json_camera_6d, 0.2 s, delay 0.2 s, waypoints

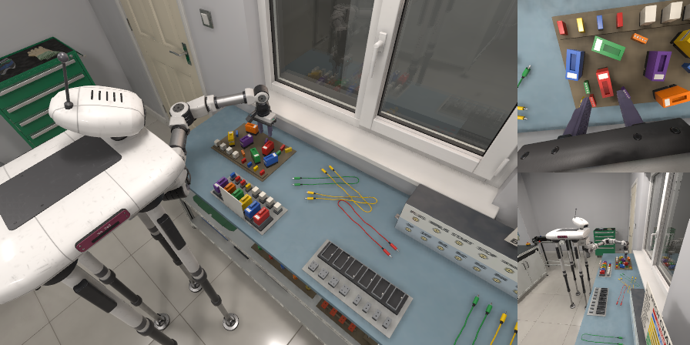R 35 -200 1473, 11 66 75, -80 -39 46, 44. Base. Camera 1127, -10 -66 -75
{"arm": {"position": [0.035, -0.200, 1.473], "rotation": [-0.595, 0.644, -0.481, -0.797, -0.393, 0.459], "gripper": 0.044}, "base": [0.000, 0.000, 0.000]}

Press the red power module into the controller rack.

{"arm": {"position": [0.039, -0.199, 1.486], "rotation": [-0.590, 0.652, -0.477, -0.800, -0.389, 0.457], "gripper": 0.044}, "base": [0.000, 0.000, 0.000]}
